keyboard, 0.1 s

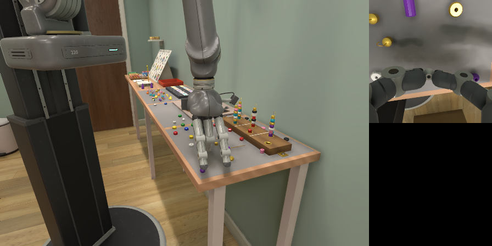R 53 300 567, 1 100 -5, 15 -5 -99, 6, tips 0 -18 158, 30 114 165, 0 12 160, -30 115 165. Base. Camera 1138, -1 36 93, 100 3 0

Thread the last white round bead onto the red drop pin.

> d16 r9 w12 x6
